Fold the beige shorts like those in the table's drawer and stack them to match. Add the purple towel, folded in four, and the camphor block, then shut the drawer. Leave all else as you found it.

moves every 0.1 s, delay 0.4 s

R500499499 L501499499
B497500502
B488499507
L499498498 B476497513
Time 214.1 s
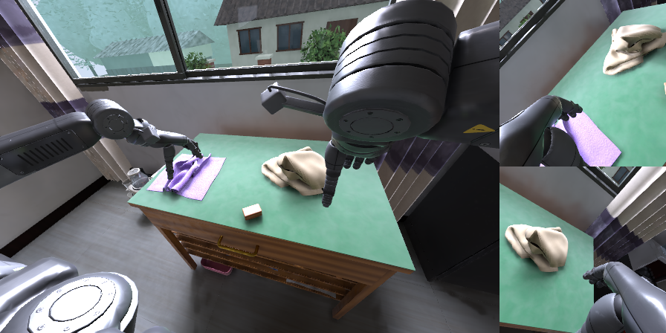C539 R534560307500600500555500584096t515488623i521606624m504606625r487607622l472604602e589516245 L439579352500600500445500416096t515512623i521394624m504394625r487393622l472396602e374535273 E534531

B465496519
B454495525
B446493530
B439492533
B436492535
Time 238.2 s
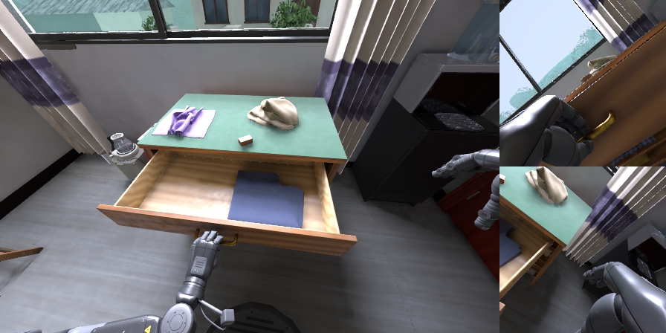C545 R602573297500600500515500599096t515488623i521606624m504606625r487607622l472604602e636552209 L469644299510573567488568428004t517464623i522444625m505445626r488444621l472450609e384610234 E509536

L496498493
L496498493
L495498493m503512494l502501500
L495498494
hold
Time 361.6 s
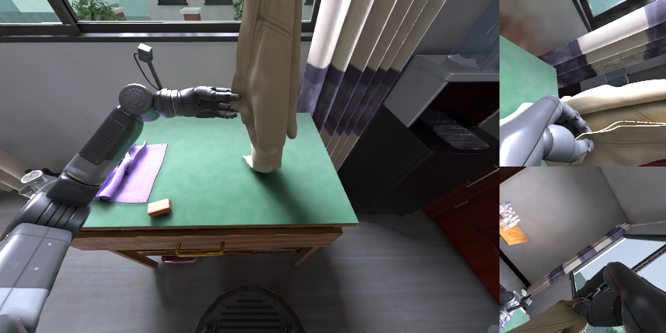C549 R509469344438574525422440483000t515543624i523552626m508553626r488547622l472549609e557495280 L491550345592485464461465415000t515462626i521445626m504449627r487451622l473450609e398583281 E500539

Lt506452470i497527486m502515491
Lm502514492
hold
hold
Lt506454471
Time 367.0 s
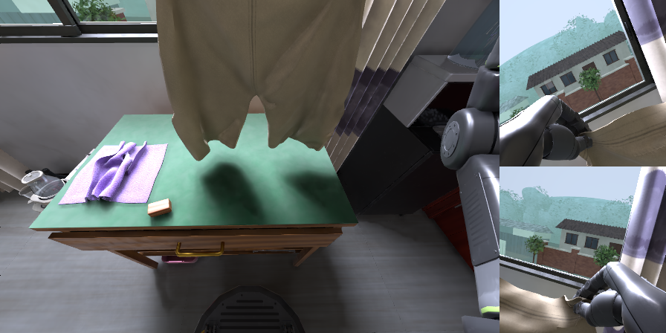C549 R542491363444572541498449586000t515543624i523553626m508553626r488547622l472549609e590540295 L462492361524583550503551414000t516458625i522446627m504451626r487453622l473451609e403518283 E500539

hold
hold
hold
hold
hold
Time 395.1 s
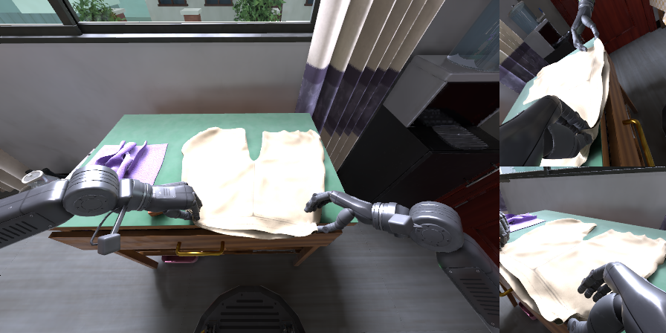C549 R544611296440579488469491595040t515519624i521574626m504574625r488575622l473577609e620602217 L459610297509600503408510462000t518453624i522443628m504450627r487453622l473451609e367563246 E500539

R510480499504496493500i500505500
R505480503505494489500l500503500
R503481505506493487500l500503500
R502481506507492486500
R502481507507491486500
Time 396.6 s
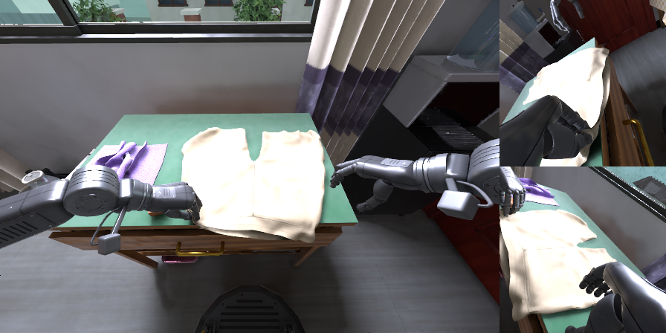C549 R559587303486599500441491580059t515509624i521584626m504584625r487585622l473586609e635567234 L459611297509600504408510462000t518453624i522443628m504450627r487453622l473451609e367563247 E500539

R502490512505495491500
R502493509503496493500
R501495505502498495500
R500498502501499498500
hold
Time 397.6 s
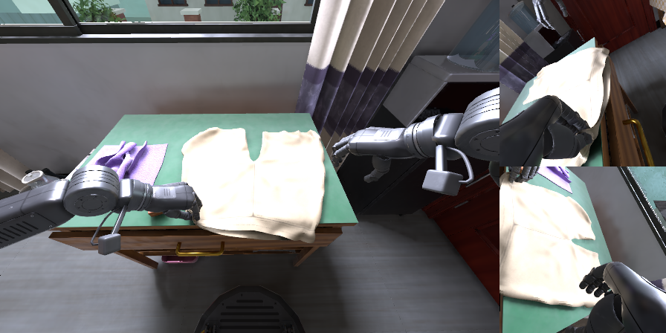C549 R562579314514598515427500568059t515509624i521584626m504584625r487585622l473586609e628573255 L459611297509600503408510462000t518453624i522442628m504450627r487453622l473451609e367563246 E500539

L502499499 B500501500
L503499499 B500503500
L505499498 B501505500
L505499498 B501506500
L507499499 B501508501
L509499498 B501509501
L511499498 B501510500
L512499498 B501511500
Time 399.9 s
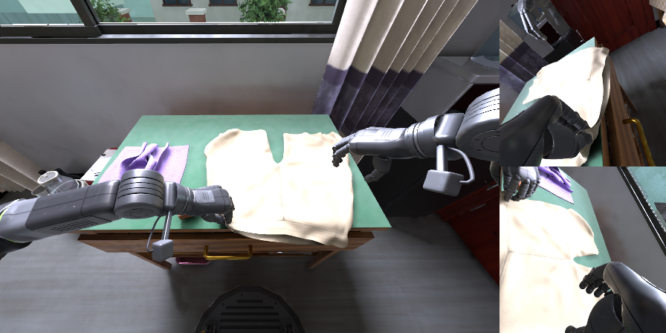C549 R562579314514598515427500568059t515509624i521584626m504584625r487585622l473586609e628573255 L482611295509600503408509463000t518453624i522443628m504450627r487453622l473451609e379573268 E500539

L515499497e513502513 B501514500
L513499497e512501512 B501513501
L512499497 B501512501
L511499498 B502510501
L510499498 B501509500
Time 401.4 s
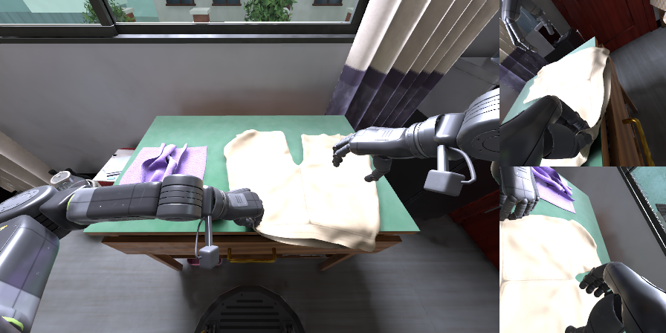C549 R562579314514598515427500568059t515509624i521584626m504584625r487585622l473586609e628573254 L500611292509600503408509463000t518453624i522443627m504450627r487453622l473451609e395579282 E500539

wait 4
R491499507t500496500i500504500m500504500r500503500l499504500
R481499515500499499500t500495500i500506500m500506500r500505500l500503500
R470500524500498498500
R465501529500498497500l500502499
R462501531500498497500
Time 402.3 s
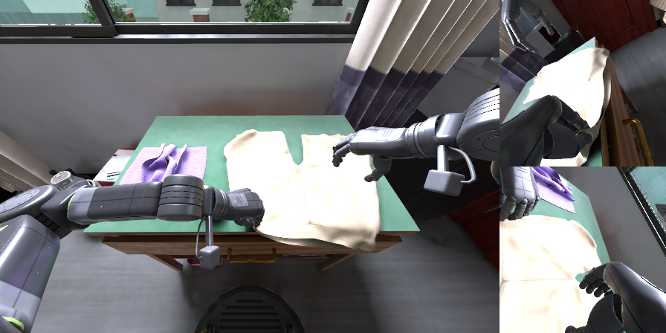C549 R562579314514598515427500568059t515509624i521584626m504584625r487585622l473586609e628573254 L500611292509600503408509463000t518453624i522443627m504450627r487453622l473451609e396579282 E500539

R462502531500498498500
R462503531500498498500
R462504530500499498500l499503499
R462504530500498498500
R462504530500498498500
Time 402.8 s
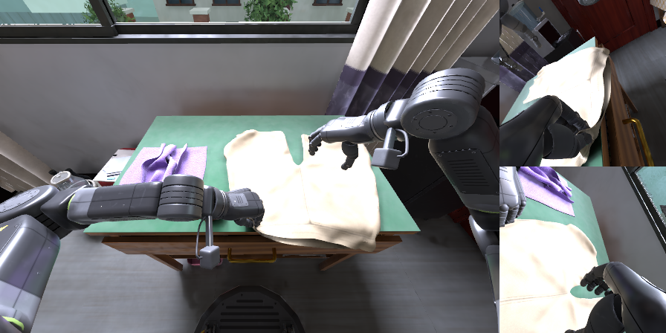C549 R549580325517598514425503566070t515505624i521590626m504589625r487590622l473589609e615576273 L500611292509600503408509463000t518453624i522442628m504450627r487453622l473451609e396579282 E500539

R463505529500498498500
R463506528500498498500
R463507529500498498500
R463507529
R463507528501499499500
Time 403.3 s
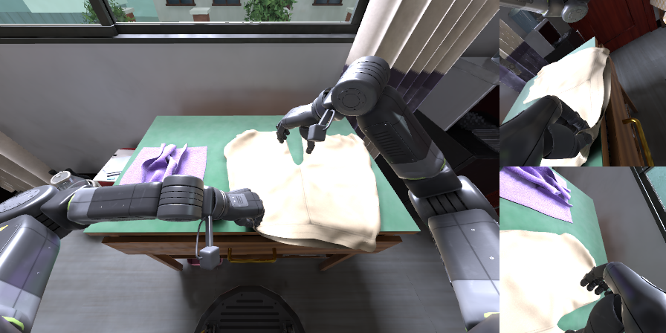C549 R530582341520597513423507564070t515504624i521590626m504590625r487590622l473589609e596575289 L500611292509600503408509463000t518453624i522442628m504450627r487453622l473451609e396579282 E500539

R463507527501499499500
R463509527
R464511527
R464514527
R464515525
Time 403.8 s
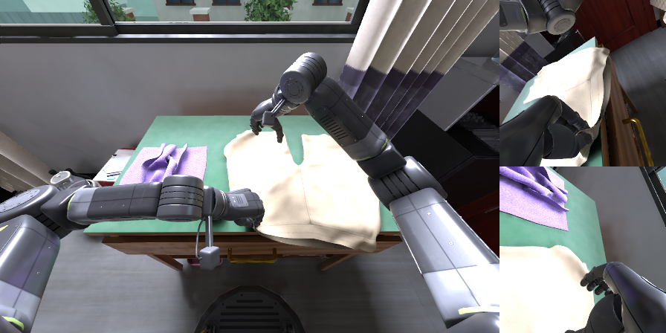C549 R512586356523597513422510562070t515504624i521590626m504590625r487590622l473589609e577573298 L500611292509600503408509463000t518453624i522443627m504450627r487453622l473451609e396579282 E500539

R468514522
R473513519e468488501
R480510515e477485501
R486506510e484486501
R493503505e492492500
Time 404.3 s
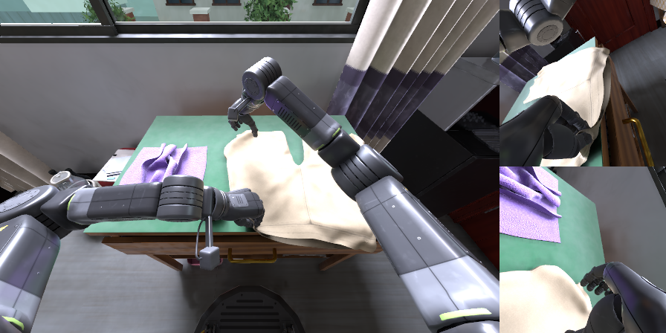C549 R493592369524596513422511561070t515504624i521590626m504590625r487590622l473589609e557569302 L500611292509600503408510463000t518453624i522442628m504450627r487453622l473451609e396579282 E500539

hold
hold
hold
hold
hold
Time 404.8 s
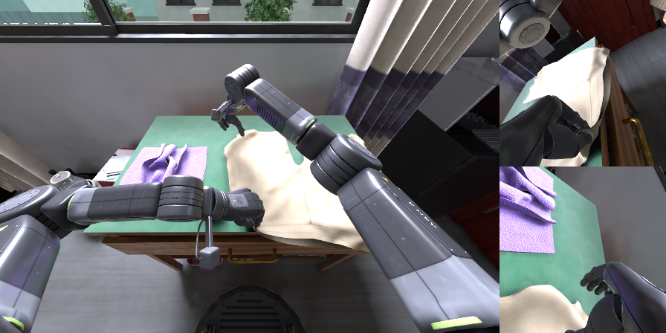C549 R483598376524596513422511561070t515504624i521590626m504590625r487590622l473589609e546563302 L500611292509600503408510463000t518453624i522442628m504450627r487453622l473451609e396579282 E500539

R501498499
R502498499
hold
R502498498
R501498498
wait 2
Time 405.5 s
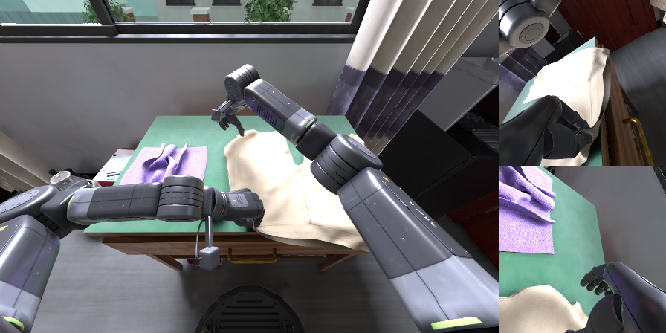C549 R483597376523596514422510561070t515504624i521590626m504590625r487590622l473589609e546563302 L500611292509600503408510463000t518453624i522443627m504450627r487453622l473451609e396579282 E500539

hold
R502501503502496500500t500506500i500496500m500494500r500495500l500497500
R504503507503491499500i500491500m500490500r500490500l500497500e502495501
R506506511505487498500i500490500m500495500r500495500e504493501
R507506514506484498500t500505500i500497500m500495500r500495500l499501499e503493501
R507507514506483498500t500501500m500499500l499502498e500496501
R507507515506482498500t500509499i500497499m500496499l499499498e498495499
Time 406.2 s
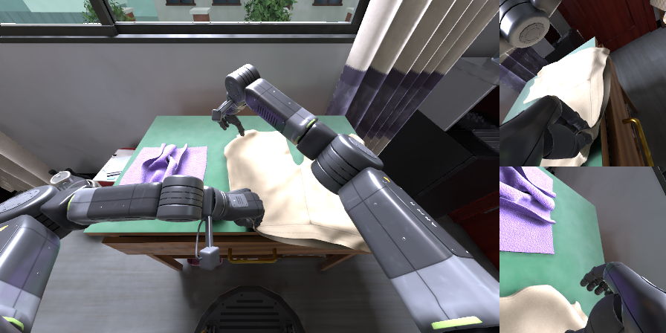C549 R483597377523596515421510560068t515505624i521589626m504589625r487589622l473588609e546563302 L500611292509600503408510463000t518453623i522443627m504450627r487453622l473451609e396579282 E500539

R506507515507482498500t500501500i500498500m500499500l499504499e494496500
R507507514507483499500t500507500i500497500m500497500l499500499e492497500
R506506512506485499500t500499500i501500500m499500500l500498500e488497499
R506504511505487499500t500499500l499498499e483496498
R504503508504489498500m500501500l500499500e480496498
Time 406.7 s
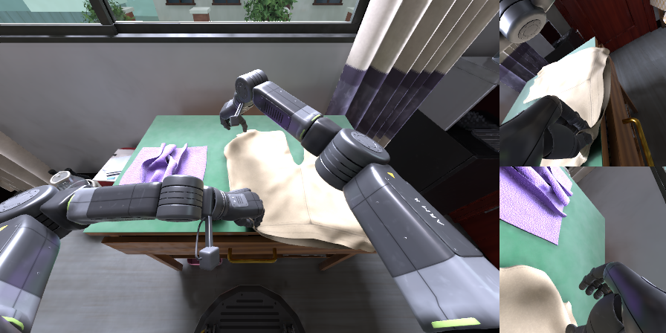C549 R486601384521593529408509538053t515513624i521581626m504580625r487581622l473583610e547559303 L500610292509600503408510463000t518453623i522442628m504450627r487453622l473451609e396579282 E500539

R504502506503492499500
R502501502i499500500
hold
hold
hold
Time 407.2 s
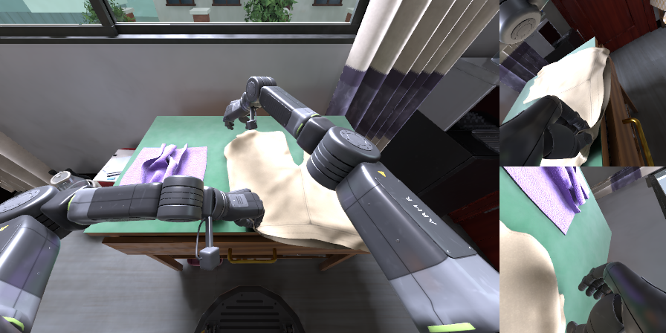C549 R488605392514590542401509514049t515515624i522579625m504579625r487580622l472583609e541558302 L500611292509600503408510463000t518453623i522442628m504450627r487453622l473451609e396579282 E500539

hold
hold
R502499497
hold
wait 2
R501502497
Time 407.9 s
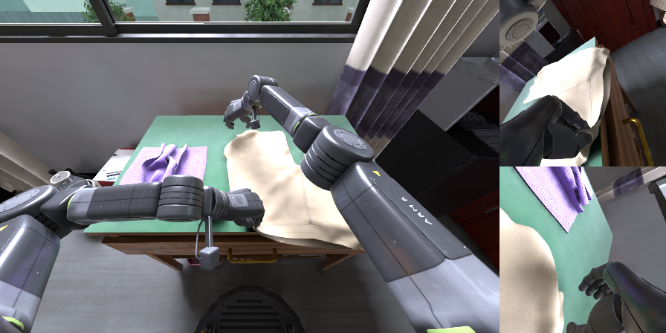C549 R488605393513589544401509511050t515515624i521579625m504579625r487580622l473582609e539557302 L500610292509600503408510463000t518453623i522442628m504450627r487453622l473451609e396579282 E500539

R501507496
R502510497
R502510497
R502510497
R502510496e504504500
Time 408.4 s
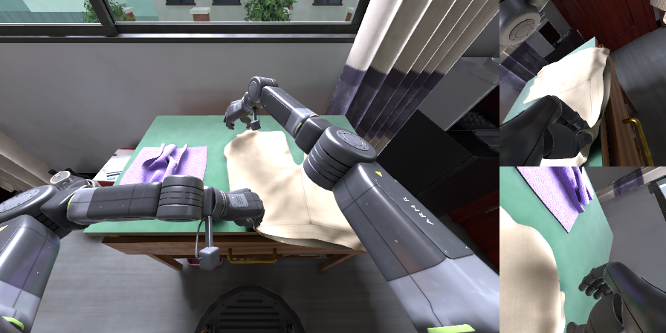C549 R489606392513589544401509511050t515515624i521579625m504579625r487580622l473582609e541558302 L500610292509600503408510463000t518453623i522443628m504450627r487453622l473451609e396579282 E500539

R502509497501500499500
R503508497
R502506497
hold
hold
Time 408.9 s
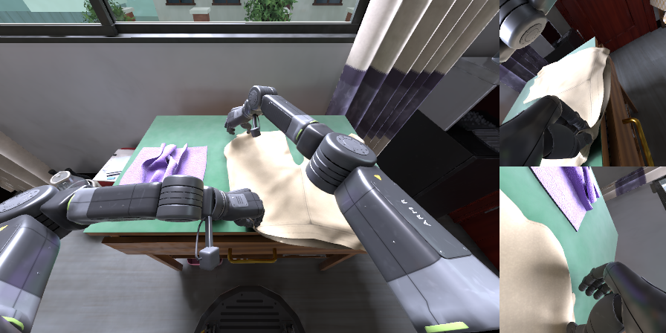C549 R489612391513589544401509511050t515515624i521579625m504579625r487580622l473582609e543561302 L500610292509600503408510463000t518453623i522442628m504450627r487453622l473451609e396579282 E500539

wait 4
R501500499
R501501499
R501501500
R501502500
Ri501501500
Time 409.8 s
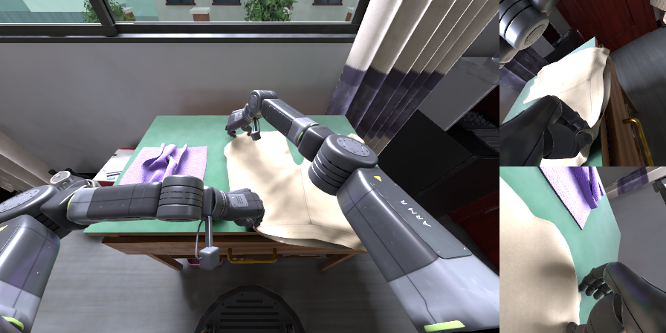C549 R490614391514589544401510511050t515515624i521579625m504579625r487580622l473582609e544563302 L500610292509600503408510463000t518453623i522442628m504450627r487453622l473451609e396579282 E500539

R502501499500500500500
hold
R502502498
Ri501502501
hold
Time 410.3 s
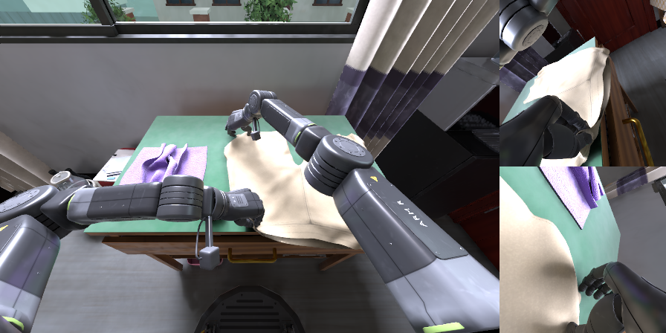C549 R489614392513589544401509511049t515514624i520578625m504579625r487580622l473582609e542563302 L500610292509600503408510463000t518453623i522442628m504450627r487453622l473451609e396579282 E500539

hold
R502502496499500502500
R502503493499500504500
R502503492499500505500
R502503492499500505500i501502500
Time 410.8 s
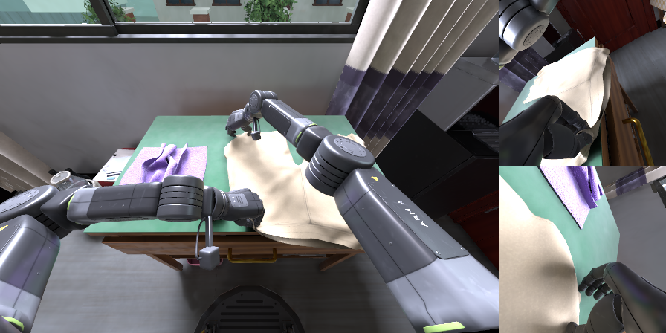C549 R489614392512589545401508511049t515514624i521579625m504579625r487580622l473582609e542563302 L500610292509600503408510463000t518453623i522442628m504450627r487453622l473451609e396579282 E500539

hold
hold
Ri502501500
Rt500503500i501498500m500497500r500497500l500499500
Rt500504500m500499500r500494500l500494500
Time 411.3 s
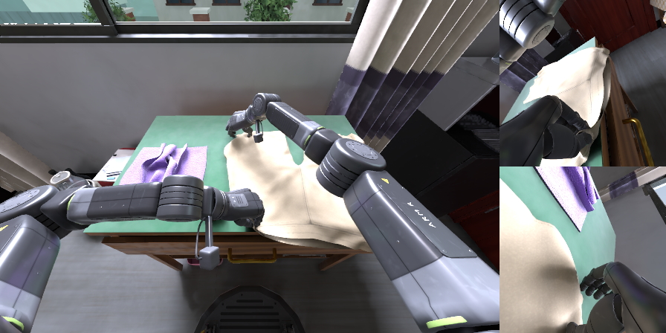C549 R490615390506590544401502511050t515514624i521580626m504579625r487580622l473582609e550565302 L500610292509600503408510463000t518453623i522442628m504450627r487453622l473451609e396579282 E500539

R501502497t501513498i500493499m500497499r500494500
Rt502522496i500488498m500495499r500495500l500495500
Rt502521496i500487498m500494499r500497500l500497500
Rt500490502i501501501m500501501r500503500l500503500
Rt499490503i501503501m500501501r500499500l500499500
Rt499495502i500501501m500500501r500495500l500495500
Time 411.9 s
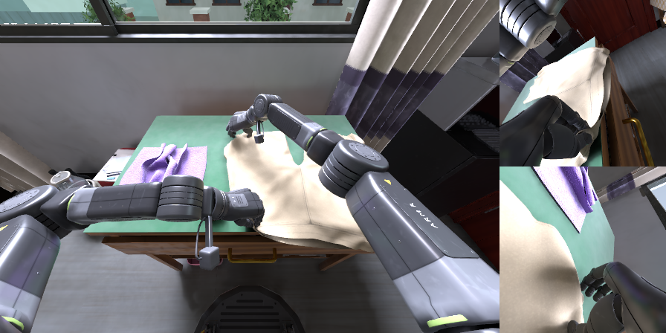C549 R490615390505590543401500512044t515519624i521579625m504577625r488576622l473577610e551566302 L500610292509600503408510463000t518453623i522442628m504450627r487453622l473451609e396579282 E500539

Rt501509498i500498500m500496499
Rt501515497i500494500m500495499
Rt502522493i500489498m500493498r500498500l500497500
Rt502521492i500487497m500493498r500498500
Rt503524489i500484495m500491498r500496500l500496500
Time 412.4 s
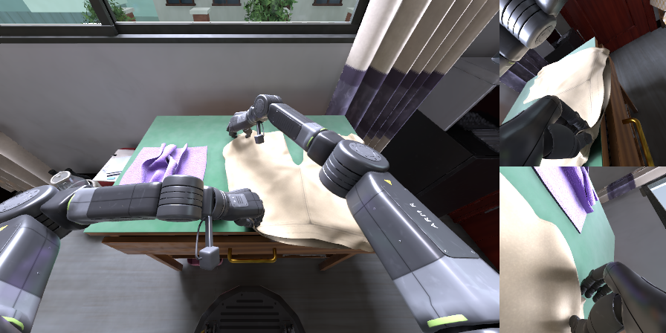C549 R490615390506590543401501511033t515524624i521571624m504575625r488573622l473575610e551566303 L500610292509600503408510463000t518453623i522442628m504450627r487453622l473451609e396579282 E500539

Rt502515494i500489497r500496500l500496500
R501501498t504519491i500485495m500493499r500496500l500496500
Rt503518491r500497500l500497500
Rt504523487i499481493m500491498r500497500l500497500
Rt504524485i499479492m500490496r500497500l500497500
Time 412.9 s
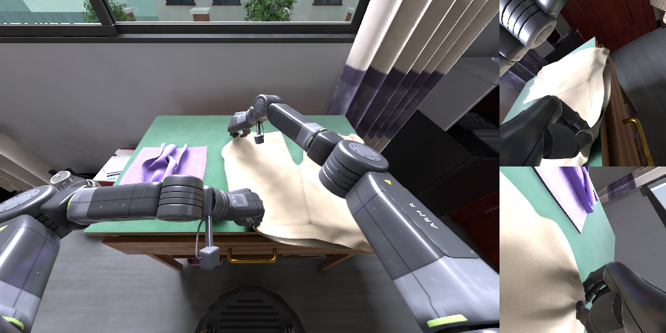C549 R490615389506590543401501511002t516546618i521562623m504565623r488567622l473569610e551566302 L500610292509600503408510463000t518453623i522442628m504450627r487453622l473451609e396579282 E500539

R501502498t505525485r500497500
Rt505526484i499478491m501490496l499498500
Rr500498500
Ri499477491m501489496l500498500
hold
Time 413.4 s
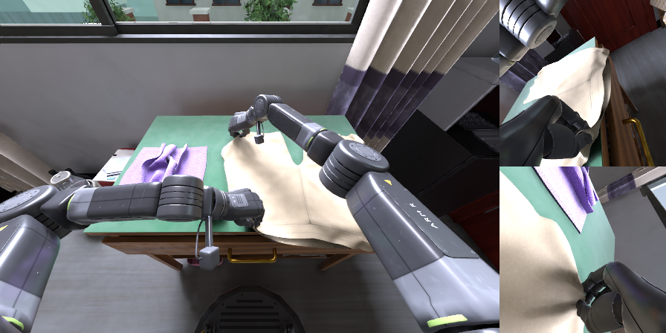C549 R490615390506590543401501511000t516548619i521562624m504563624r488561622l473563610e551566303 L500610292509600503408510463000t518453623i522442628m504450627r487453622l473451609e396579282 E500539

Rt506526484r500499500
Ri503476491m500489496
Rl500499500
Rt506527483i504476490r500499500
Ri504475490m501489496l500498500
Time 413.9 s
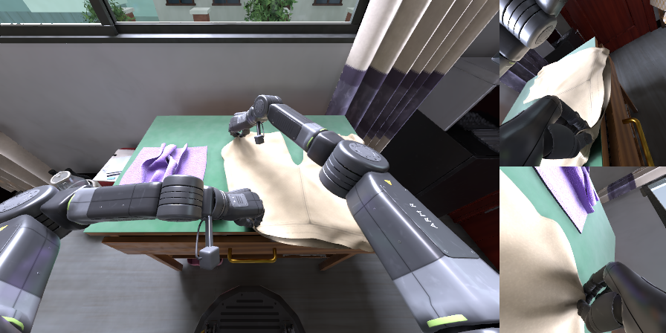C549 R490616389506590543401501511000t514548619i516563625m504562624r488558622l473560610e551566302 L500610292509600503408510463000t518453623i522442628m504450627r487453622l473451609e396579282 E500539

Rt506528483r500499500
Rm501488495r500499500
Rt503529482i491479491m501486494r500498500l500499500
Rt504524485m501490495r500498500l500498500
Rt505521486i491485493r500498500
Ri491484493m501489495
Rt506521486i492483492r500499500
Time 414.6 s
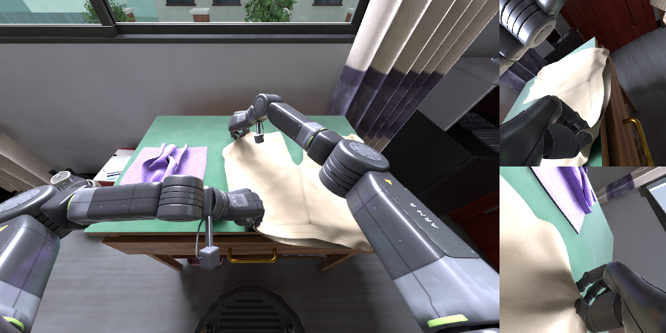C549 R489615390505590544401500511000t516553617i529556624m504558624r488557622l473558610e551566303 L500611292509600503408510463000t518453623i522442628m504450627r487453622l473451609e396579282 E500539

Ri496480491r500499500l500499500
Rt510521486i499479490
Rm503486494
hold
hold
